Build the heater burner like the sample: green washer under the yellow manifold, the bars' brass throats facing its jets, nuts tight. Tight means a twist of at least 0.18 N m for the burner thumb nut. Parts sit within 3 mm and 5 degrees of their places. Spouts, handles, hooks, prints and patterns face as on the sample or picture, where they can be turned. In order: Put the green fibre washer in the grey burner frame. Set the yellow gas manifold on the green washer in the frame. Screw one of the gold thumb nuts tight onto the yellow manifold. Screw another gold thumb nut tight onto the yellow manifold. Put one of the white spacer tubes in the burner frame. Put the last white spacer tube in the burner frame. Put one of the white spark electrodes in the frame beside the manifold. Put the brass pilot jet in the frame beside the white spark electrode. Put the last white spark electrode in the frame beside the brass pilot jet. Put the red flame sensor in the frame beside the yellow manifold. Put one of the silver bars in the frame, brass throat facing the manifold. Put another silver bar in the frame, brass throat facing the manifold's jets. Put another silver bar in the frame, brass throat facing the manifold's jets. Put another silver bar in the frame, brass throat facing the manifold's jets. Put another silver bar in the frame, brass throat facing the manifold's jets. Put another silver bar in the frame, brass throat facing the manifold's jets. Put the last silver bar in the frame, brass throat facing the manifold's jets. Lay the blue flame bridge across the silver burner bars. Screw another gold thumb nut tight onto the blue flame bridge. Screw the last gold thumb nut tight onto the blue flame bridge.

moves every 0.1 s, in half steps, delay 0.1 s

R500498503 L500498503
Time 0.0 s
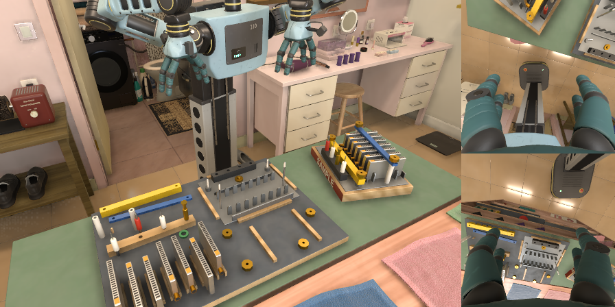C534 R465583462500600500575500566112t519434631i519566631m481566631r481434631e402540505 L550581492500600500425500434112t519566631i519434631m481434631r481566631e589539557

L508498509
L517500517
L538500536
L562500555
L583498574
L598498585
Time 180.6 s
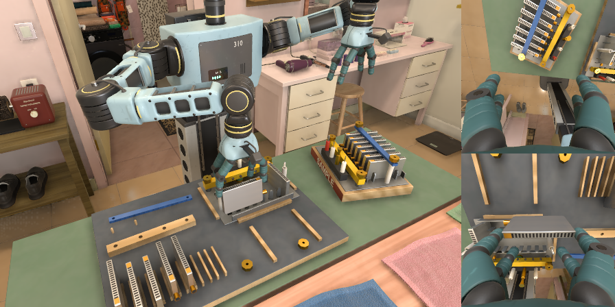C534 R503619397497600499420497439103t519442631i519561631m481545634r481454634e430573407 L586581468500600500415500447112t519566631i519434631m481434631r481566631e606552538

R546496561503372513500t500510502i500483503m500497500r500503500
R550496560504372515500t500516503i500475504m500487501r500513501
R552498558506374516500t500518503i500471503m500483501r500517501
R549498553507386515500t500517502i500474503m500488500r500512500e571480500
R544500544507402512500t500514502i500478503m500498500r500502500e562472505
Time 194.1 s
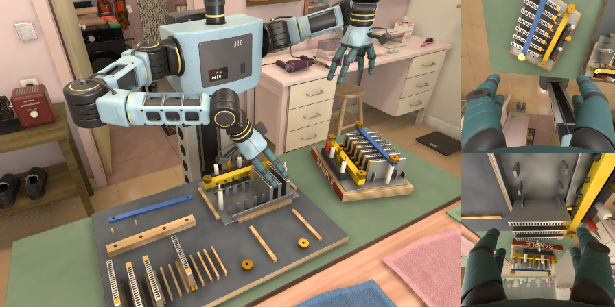C534 R519620413545587522456500590112t518433631i519567631m481565631r481434631e417571410 L586581468500600500415500447112t519566631i519434631m481434631r481566631e606552538

R415476396498500504500t500501500
R406490385498500504500i500499500e463494515
R402500381498500504500e471496512
R403504378498500504500e481498508
R403504378497500505500e494500502
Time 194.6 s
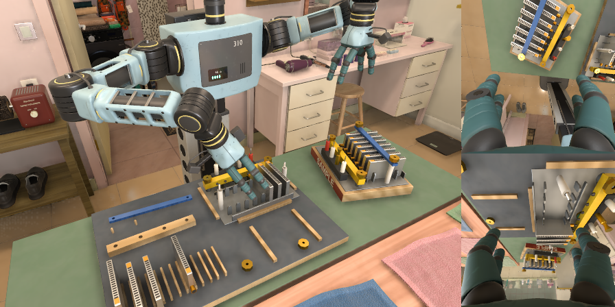C534 R501615390543588521456500590112t518434631i519565631m481565631r481435631e409570414 L586581468500600500415500447112t519566631i519434631m481434631r481566631e606552538

R403502378497500505500e505500496
R402502381497500505500e516498491
R405506384497500505500
R418520399
R435536419495502504500
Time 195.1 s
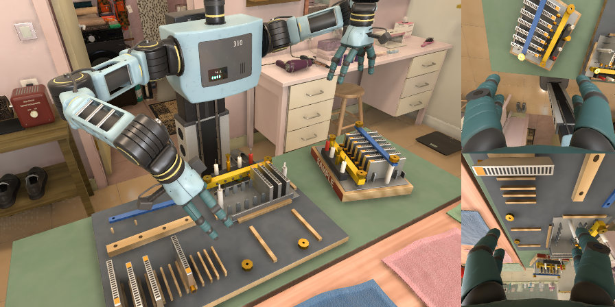C534 R481616363540589521455499589112t518434631i519565631m481565631r481435631e412570412 L586581468500600500415500447112t519566631i519434631m481434631r481566631e606552538

R459544451
R478542477
R493528495
hold
R500504503498500501500
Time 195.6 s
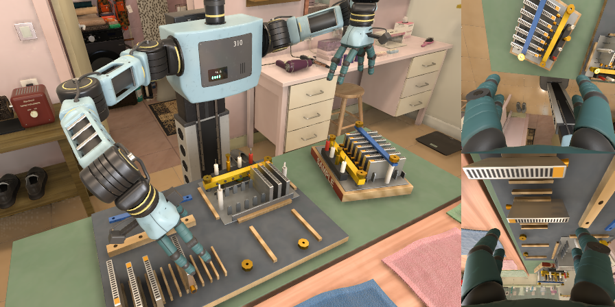C534 R474624354539590519456500590112t518434631i519565631m481565631r481435631e415572411 L586581468500600500415500447112t519566631i519434631m481434631r481566631e606552538

hold
hold
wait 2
R500496503
R501496504
hold
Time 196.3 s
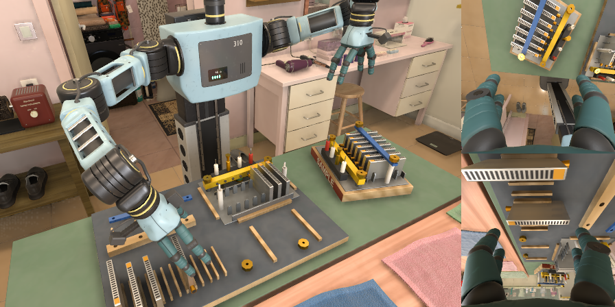C534 R474624354539590519456500590112t518434631i519565631m481565631r481435631e415572411 L586581468500600500415500447112t519566631i519434631m481434631r481566631e606552538

hold
hold
R500508503
R500518503
R500528503
R500530503
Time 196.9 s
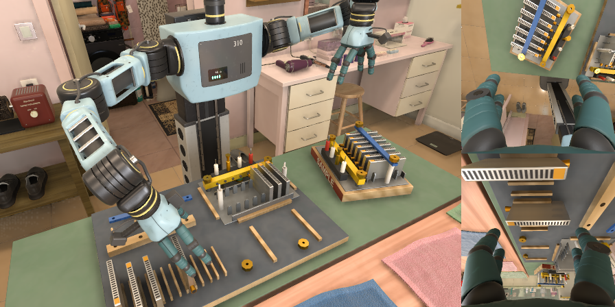C534 R474625354539590519456500590112t518434631i519565631m481565631r481435631e415573411 L586581468500600500415500447112t519566631i519434631m481434631r481566631e606552538

R500526503
R498518501t500505500i500495500m500495500r500505500
R498510501
R498506504t500505500m500495500r500505500
Rt500504500m500496500r500505500
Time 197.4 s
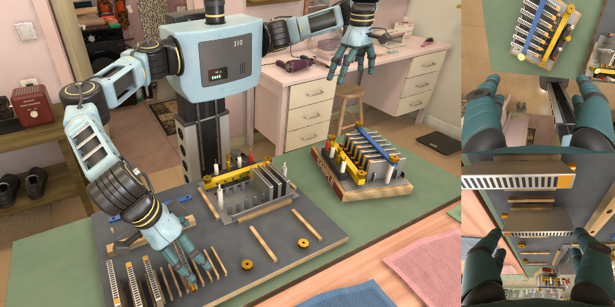C534 R474631354539590519456500590108t518438631i519562631m481562631r481438631e416574411 L586581468500600500415500447112t519566631i519434631m481434631r481566631e606552538

Rt500499500i500501500m500496500r500505500
Rt500508502i500486503m500488503r500512503
Rt500517503i500471504m500475503r500525503
Rt500526503i500459502m500464501r500536501
hold
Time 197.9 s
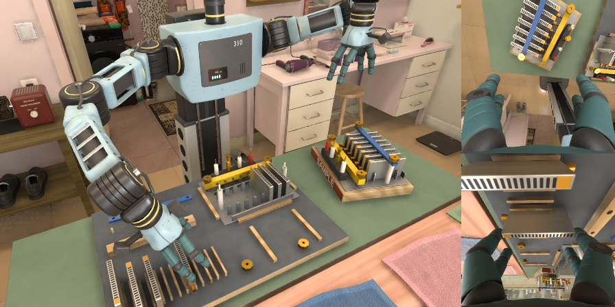C534 R474631355539590519456500590101t518441632i519559632m481544634r481457634e415574411 L586581468500600500415500447112t519566631i519434631m481434631r481566631e606552538

R501496502t500526501i500461500m500481497r500519497
R501492502t500519501i500471501m500502499r500498499
R500476503t500514502i500478502m500515501r500485501
R500460506498496501500t500510502i500483502m500521501r500479501
R506436516493486501500t500507501i500487502m500519500r500481500
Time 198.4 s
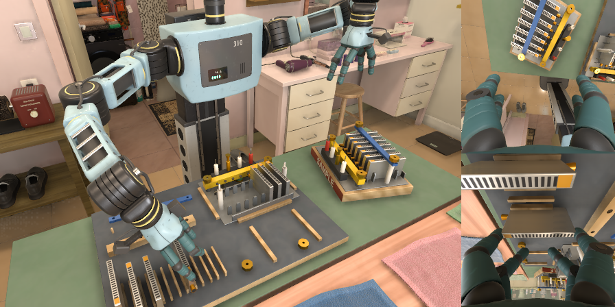C534 R474629354539590519456500590102t518442631i519560631m481530634r481470633e415573411 L586581468500600500415500447112t519566631i519434631m481434631r481566631e606552538

R514424530484468503500t500506501i500490502m500515499r500485499
R528436555470438507500t500505501i500492502m500512499r500488499
R540462579459410511500t500504501i500493501m500509499r500491499
R547486594453390513500i500494501m500506499r500494499
R547498596456380516500t500507502i500488502m500498500r500502500e495488504
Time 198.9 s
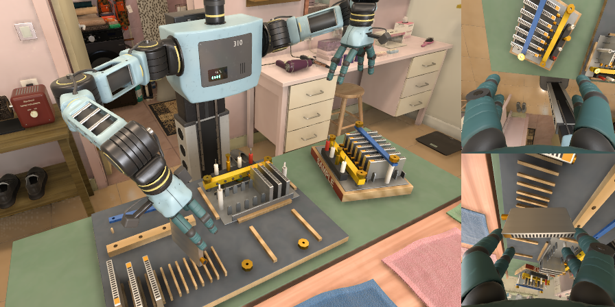C534 R479618364528595514424513564103t518441631i519560631m481551633r481450633e411569413 L586581468500600500415500447112t519566631i519434631m481434631r481566631e606552538

R546500595461374519500t500511502i500482503m500491501r500509501e512484495
R545502590467372523500t500513502i500480503m500488501r500512501
R544500586475372526500t500512502
R544498580480372530500t500510502i500483503m500498500r500502500
R546496579487372532500t500507502i500487503m500505500r500495500
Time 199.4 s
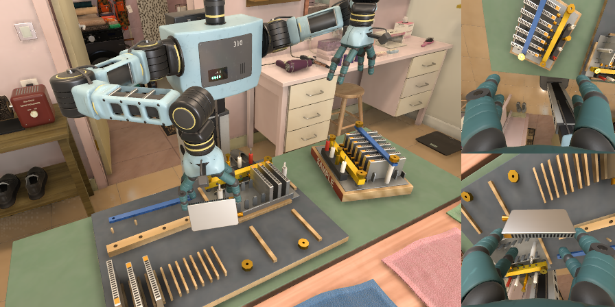C534 R488618384504600502404504472102t518442631i519560630m481541634r481459633e416567411 L586581468500600500415500447112t519566631i519434631m481434631r481566631e606552538

R547496575493374535500t500505501i500490502m500508499r500492499
R550494573500374537500t500505501i500492502m500509499r500491499e587482479
R554492570505374540500t500505501e601476483
R558490569512376542500t500507502i500489503m500501500r500499500e613458491
R561490566517380546500t500509502i500486503m500496501r500504501e623440504
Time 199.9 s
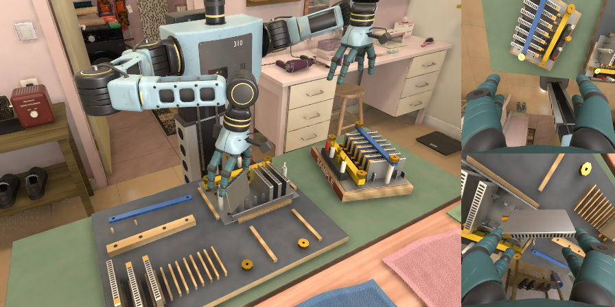C534 R498617399479597490471484406103t518441631i519560631m481550633r481451632e435562407 L586581468500600500415500447112t519566631i519434631m481434631r481566631e606552538

R557494559519392544500t500511502i500482503m500492501r500508501e619434515
R550502550519410539500t500514502i500478503m500489501r500511501e610436525
R532514535515440527500i500477503m500490500r500510500e578464521
R515522518510468515500t500512502i500480503m500496500r500504500
R504520507t500509502i500484503m500503500r500496500
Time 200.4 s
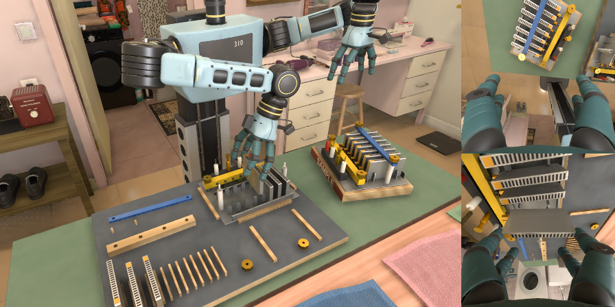C534 R508617410462590481539497408102t518442631i519560631m481540634r481460634e454552411 L587581469500600500415500447112t519566631i519434631m481434631r481566631e606552538

Rt500507501i500488502m500509499r500491499
Rt500505501i500490502m500510499r500490499
Rt500504501i500492502m500510499r500491499
Rt500504501i500493501m500508499r500493499
Ri500492502m500503500r500497500
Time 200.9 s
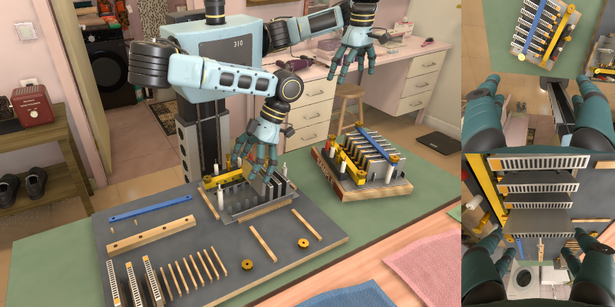C534 R509620411461590481544500410103t518441631i519560631m481550633r481451633e457552411 L586581468500600500415500447112t519566631i519434631m481434631r481566631e606552538

Rt500509502i500486503m500495501r500504501
R496498498t500513502i500479503m500487501r500512501
Rt500516503i500475503m500483501r500516501
R494500500t500516502m500487500
R496500501t500512502i500480503m500498500r500503500
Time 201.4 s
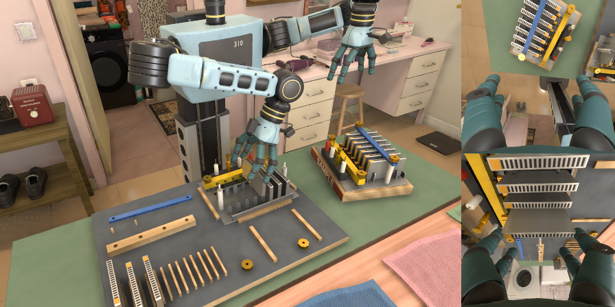C534 R509620410461590481544500410102t518442631i519560631m481539634r481461634e456552411 L586581468500600500415500447112t519566631i519434631m481434631r481566631e606552538

Rt500509502i500485503m500507500r500494500
Rt500507501i500488502m500511499r500489499
Rt500505501i500490502m500512499r500488499
R498500501500498497500t500504501i500493502m500510499r500489499
R496504501502498493500t500503501i500494502m500508499r500492499
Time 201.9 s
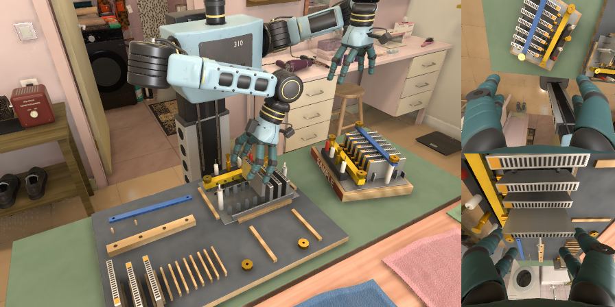C534 R508620410461590481544500410103t518441631i519560631m481545633r481455633e456552411 L586581468500600500415500447112t519566631i519434631m481434631r481566631e606552538

R494510502t500505501i500491502m500503499r500498499
R494514502502500496500t500510502i500484503m500494501r500506501
R496518501t500515502i500477503m500485501r500515501
R498518501t500517503i500474503m500483501r500517501
R498524501t500514502i500477503m500490500r500510500
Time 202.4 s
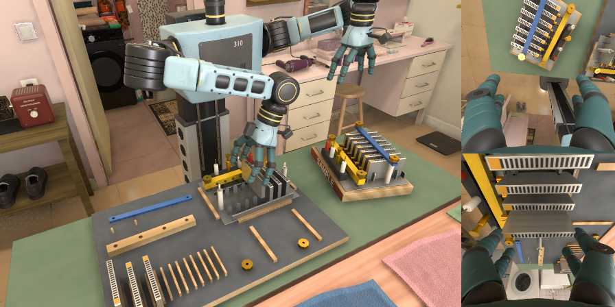C534 R508623410463591482544500410102t518442631i519560631m481543634r481457633e455554410 L586581468500600500415500447112t519566631i519434631m481434631r481566631e606552538

R498530501t500510502i500483503m500501500r500499500
R498532501t500507502i500487503m500509500r500491500
R498530501t500506501i500489502m500512499r500488499
R498522501t500505501i500491502m500511499r500489499
Rt500504501i500493502m500509499r500491499
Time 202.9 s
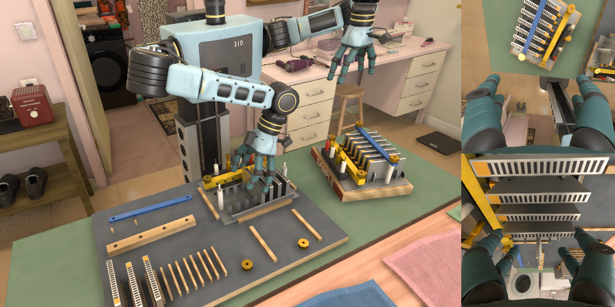C534 R508629410463591482544500410103t518441631i519560631m481546633r481455633e456557410 L586581468500600500415500447112t519566631i519434631m481434631r481566631e606552538

Rt500505501i500492501m500505499r500495499
Rt500508502i500487502m500498500r500502500
Rt500512502i500481503m500490501r500510501
Rt500514502i500478503m500487501r500513501
Rt500507501i500489502m500496500r500504500
